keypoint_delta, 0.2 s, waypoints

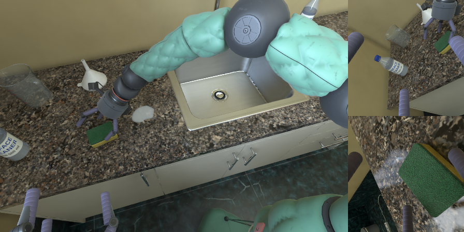R -291 547 314, -68 65 -35, -10 38 92, 102. L -175 300 43, -35 17 92, 89 35 27, 102. Camera 1524, -2 84 55, 100 3 0

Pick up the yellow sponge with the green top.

R492524492500499496500502504 L500500500500500500500500500
